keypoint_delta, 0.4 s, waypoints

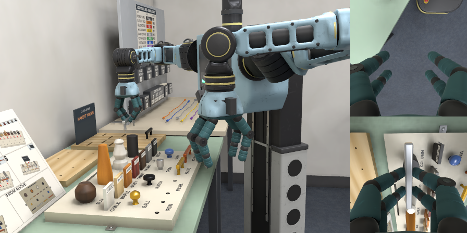R -180 261 1330, 0 100 1, 98 0 -21, 5, tips 19 -10 130, 19 11 131, -19 11 131, -19 -10 131. L 85 224 713, 0 100 0, 92 0 40, 60, tips 18 38 131, 19 -38 131, -19 -38 131, -19 38 131. Base. Camera 1238, -1 19 98, 100 4 0

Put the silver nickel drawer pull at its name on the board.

R550509341509501496499500499t500522487i500465476m500466476r500535475 L500500499500500501500500501i500499500m500500500r500500500
